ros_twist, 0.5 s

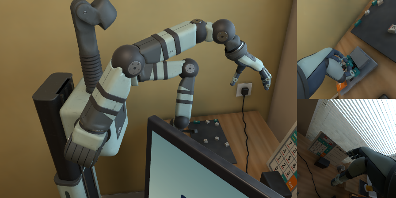R 562 15 564, 0 0 -100, 100 0 0, 81, tips 13 -10 103, 18 89 104, 3 90 105, -11 90 102. L 309 309 41, 1 -1 -100, 25 -97 1, 6, tips 15 -26 90, 15 -51 92, 6 -37 53, -8 -36 47. Base. Camera 402 -822 1065, -16 81 -56, 99 16 -6

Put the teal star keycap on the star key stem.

right_twist: {linear: {x: 0.000, y: 0.000, z: 0.000}, angular: {x: 0.00, y: 0.00, z: 0.00}}
right_gripper: {position: 0.081}
right_thumb: {thumb_x: 0.000, thumb_y: 0.000, thumb_z: 0.000}
right_index: {index_x: 0.000, index_y: 0.000, index_z: 0.000}
right_middle: {middle_x: 0.000, middle_y: 0.000, middle_z: 0.000}
right_ring: {ring_x: 0.000, ring_y: 0.000, ring_z: 0.000}
left_twist: {linear: {x: -0.002, y: -0.001, z: -0.023}, angular: {x: 0.00, y: -0.01, z: 0.05}}
left_gripper: {position: 0.000}
left_thumb: {thumb_x: -0.001, thumb_y: 0.002, thumb_z: 0.000}
left_index: {index_x: 0.000, index_y: 0.000, index_z: 0.000}
left_middle: {middle_x: 0.000, middle_y: 0.000, middle_z: 0.000}
left_ring: {ring_x: 0.000, ring_y: 0.000, ring_z: 0.000}
cmd_vel: {linear: {x: 0.000, y: 0.000}, angular: {z: 0.000}}
